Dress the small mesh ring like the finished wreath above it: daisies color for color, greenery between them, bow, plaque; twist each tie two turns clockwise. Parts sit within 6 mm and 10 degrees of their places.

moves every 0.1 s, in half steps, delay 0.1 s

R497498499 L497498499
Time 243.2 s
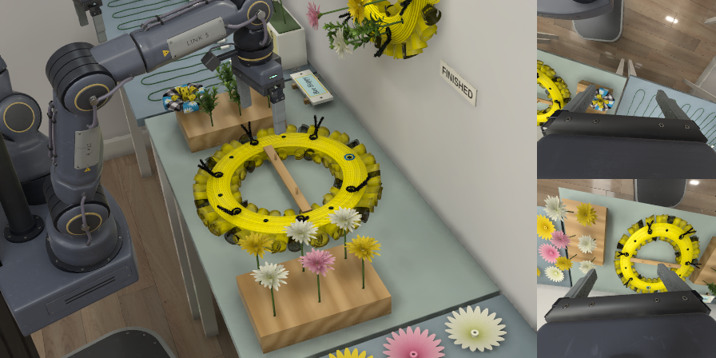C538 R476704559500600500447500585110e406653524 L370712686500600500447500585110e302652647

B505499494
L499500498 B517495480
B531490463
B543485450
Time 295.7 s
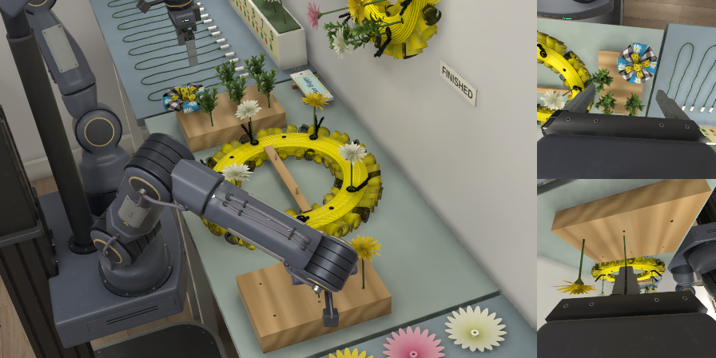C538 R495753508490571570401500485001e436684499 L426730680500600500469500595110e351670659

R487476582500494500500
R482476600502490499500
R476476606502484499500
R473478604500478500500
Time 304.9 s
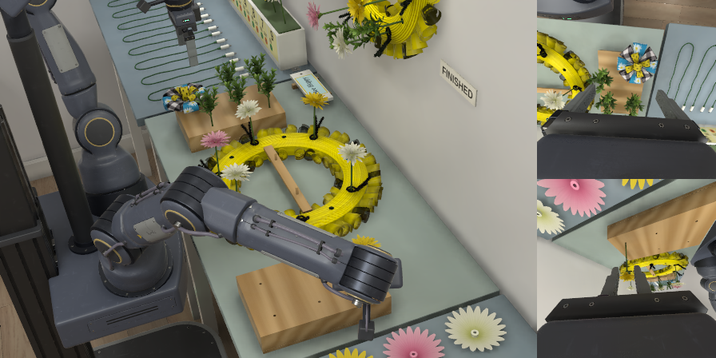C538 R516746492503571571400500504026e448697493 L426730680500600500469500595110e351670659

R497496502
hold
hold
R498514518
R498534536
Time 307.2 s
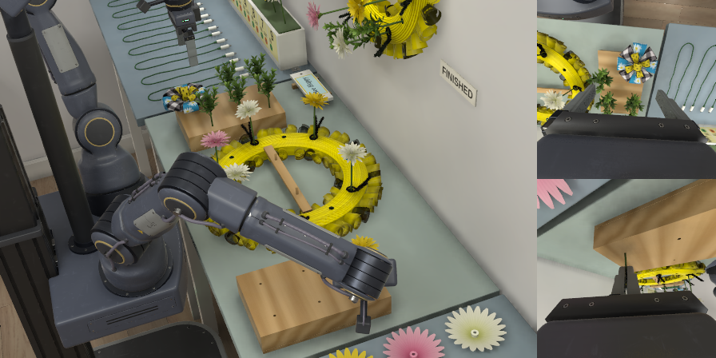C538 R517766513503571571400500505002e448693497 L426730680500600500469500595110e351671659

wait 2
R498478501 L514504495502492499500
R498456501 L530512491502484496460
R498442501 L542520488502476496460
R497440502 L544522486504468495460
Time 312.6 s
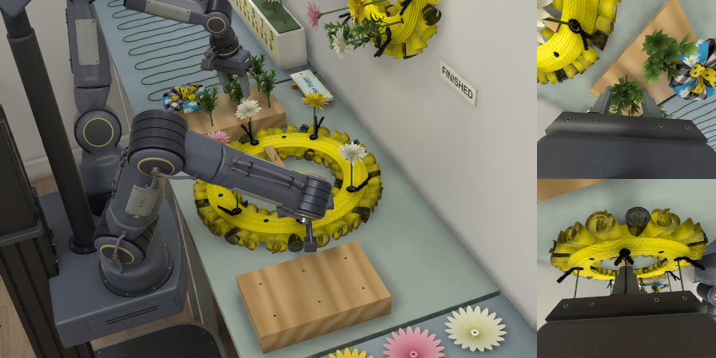C538 R488765567488568573401499485002e435678509 L454758674507599512416500554049e376671668

hold
hold
R499490491500500500511 L497486499
R502476474 L497464499
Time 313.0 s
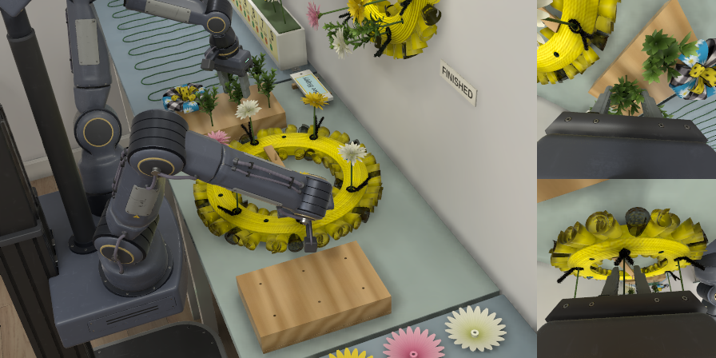C538 R488765567488568573401499485026e435678509 L454758674507599512416500554049e376671668

R507466461501492487500 L499440498
R514464454500476468500 L497426495
R515476455499460450500 L494426480
R513496459498446433500 L485438454
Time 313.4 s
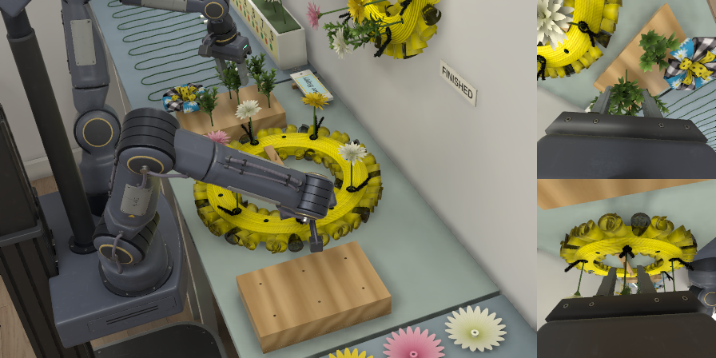C538 R490759559490569572403510477037e431677508 L454746674508599512416500554049e373670666

R504510471497442429500 L480450429500502500500
R487518485497448439500 L476466409500504500500
R482516495496464459500 L480482397500510500500
R490508500498484480500 L485492391500518500500
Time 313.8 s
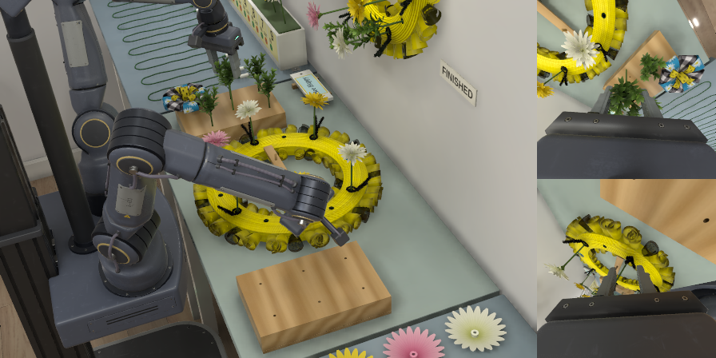C538 R491761553497573568434549443037e427676507 L450735659508599512417500555049e368670665

R496502501 L494502392500520500500
R497500499500500500500 L500512398498518501500
L503520420498512501500
R498498501 L502526447
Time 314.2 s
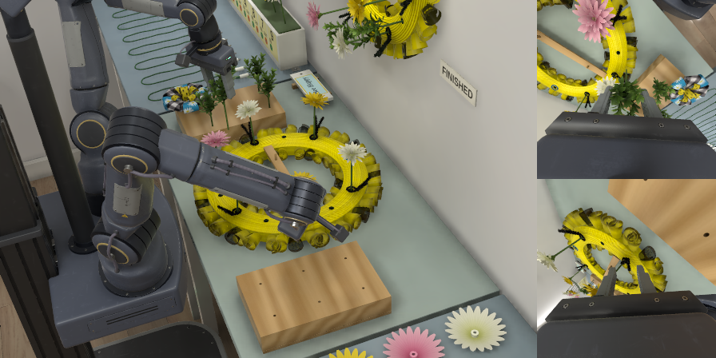C538 R490762553498574567443554438037e426675507 L449736636509599511425500566049e373669664

L502522472
hold
hold
hold
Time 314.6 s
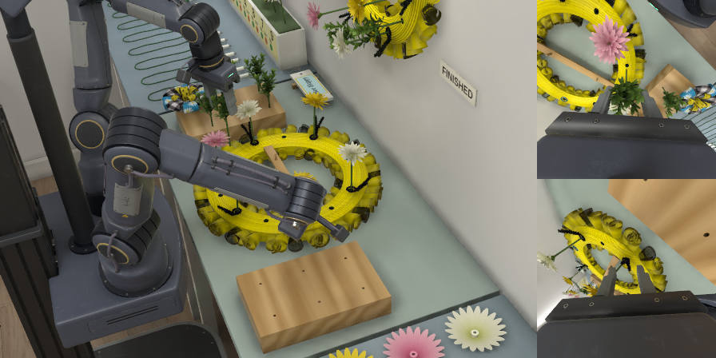C538 R490762553498574567443554438037e426675507 L450740629509599511426499567049e378669663

hold
hold
L497510502
L495522503
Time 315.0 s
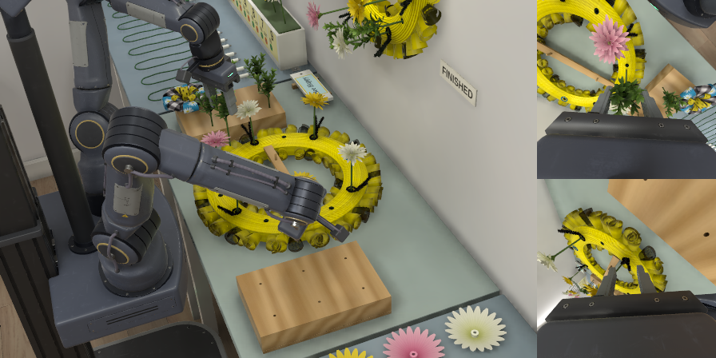C538 R490762553498574567443554438037e426675507 L450740629509599510426500567049e378669663

L497530502
L498534501
L498542501
L496550501
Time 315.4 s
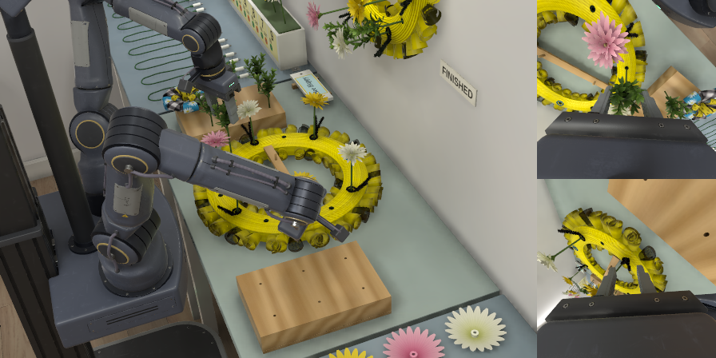C538 R490762553498574567443554438037e426675507 L450747629509599510426500567049e379670663

L496550501
L498544501
L498524501
hold
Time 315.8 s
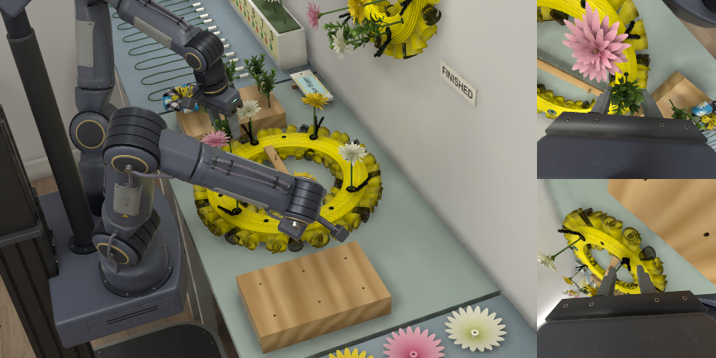C538 R490762553498574567443554438037e426675507 L449758629509599511426499567049e383670663

hold
L497498499500500500517
hold
hold
hold
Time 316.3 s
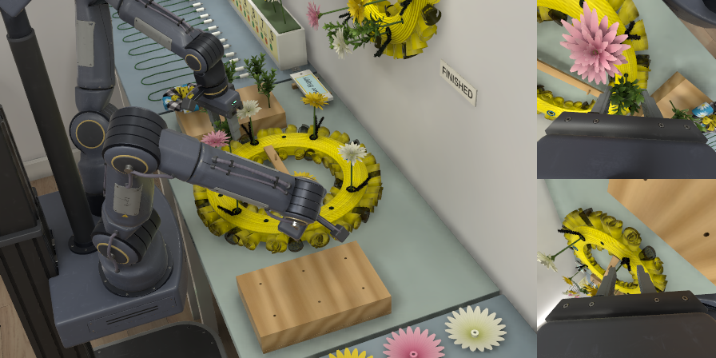C538 R490762553498574567443554438037e426675507 L449758629509599511426499567049e383670663

hold
hold
L498496501
L496478498
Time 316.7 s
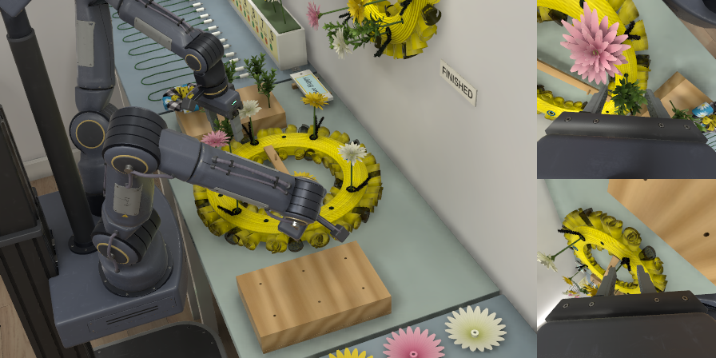C538 R490762553498574567443554438037e426675507 L449758629509599511426499567066e383670663

L495458496
L493446497
L497446502
L509454523500498500500
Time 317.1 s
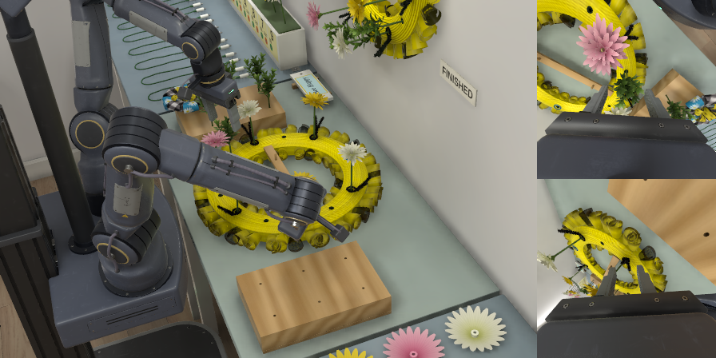C538 R490762553498574567443554438037e426675507 L449749629509599510426500567066e380670663

L521460548
L533470572500494500500
L540478586500490500500
L542486592502488499500
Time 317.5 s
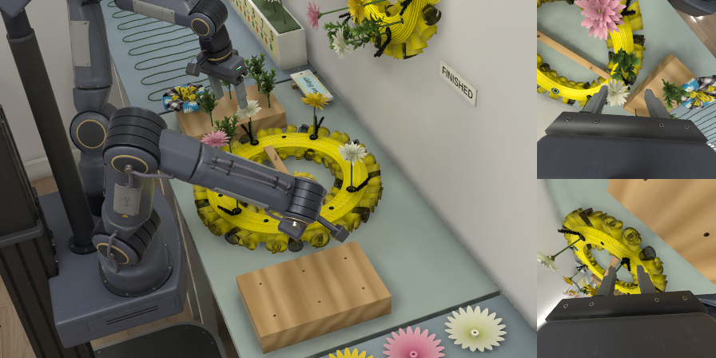C538 R490762553498574567443554438037e426675507 L455741640509599510424500565066e378670664

L543492597502488499500
L540500596500488500500
L539506595500488500500
L538510593502490499500
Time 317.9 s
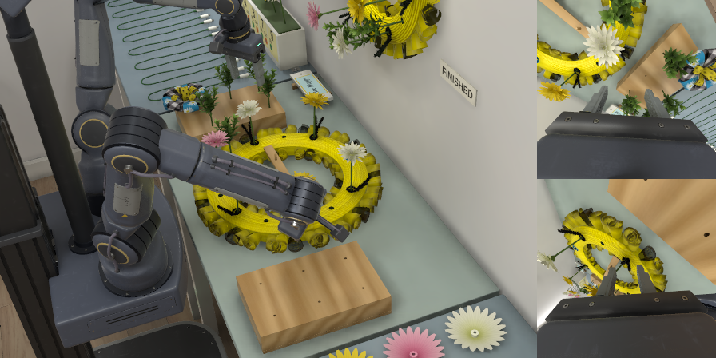C538 R490762553498574567443554438037e426675507 L464740661507599511418500558066e382671666

L534514584501494497500
L523516562
L513518540
L506510520
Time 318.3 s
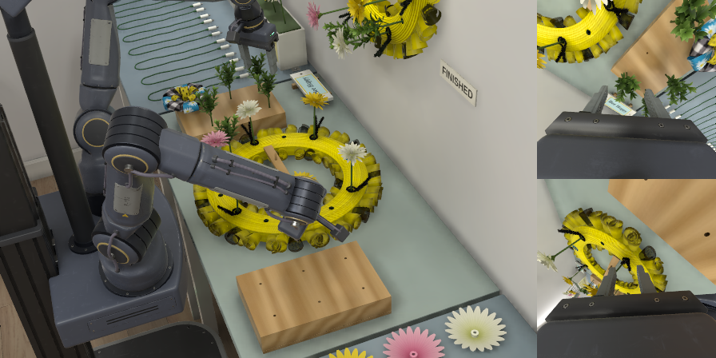C538 R490762553498574567443554438037e426675507 L471743677508599511416500554066e389674669

hold
hold
hold
hold
L498518501
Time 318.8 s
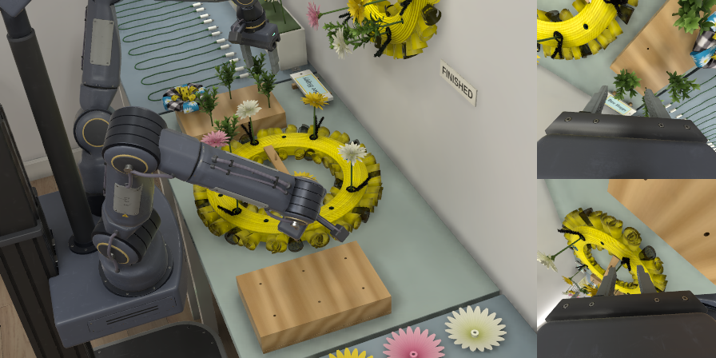C538 R490762553498574567443554438037e426675508 L472744679508599512416500554066e390674670

L501538504
L502550506e516510513
L502548506
L501540504500500500500
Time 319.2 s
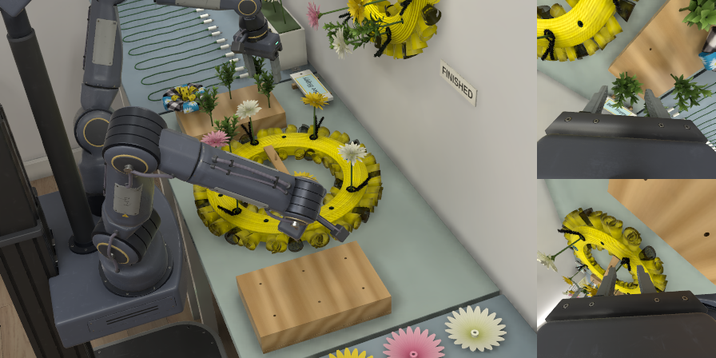C538 R490762553498574567443554438037e426675507 L473753679508599511416500554066e391675671

L499526503
L498514501
hold
hold
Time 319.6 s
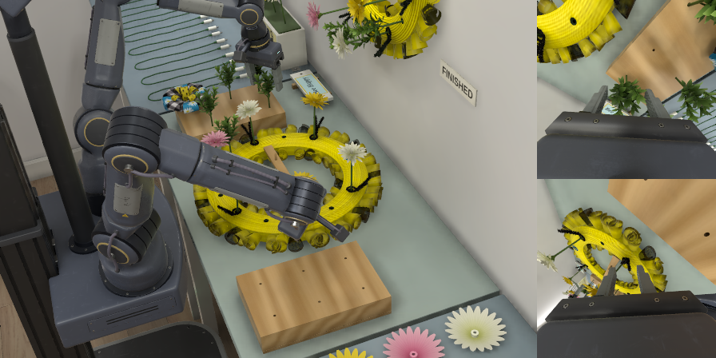C538 R490762553498574567443554438037e426675507 L473758680508599512416500554066e393676672

L497498499500500500477
hold
hold
hold
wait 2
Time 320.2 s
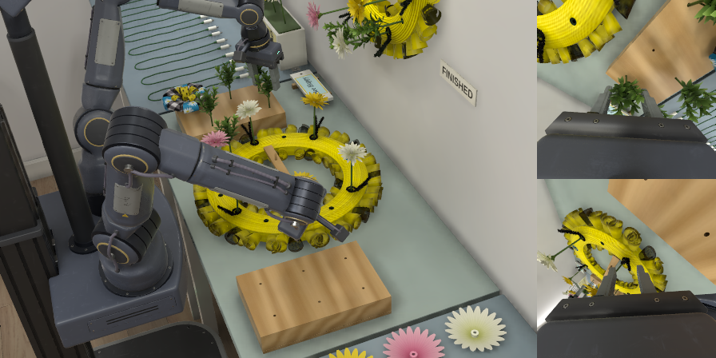C538 R490762553498574567443554438037e426675507 L473758680508599512416500554050e393676672

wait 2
L500478500
L500454500
L499428498500504500500
L500414493500510500500
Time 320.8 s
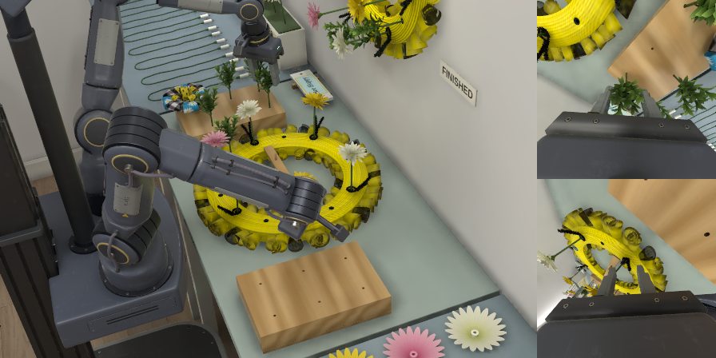C538 R490762553498574567443554438037e426675507 L473753680507599512416500554049e393676671

L504420481500522500500
L509436464500530500500
L511460453500534500500
L513476445500536500500
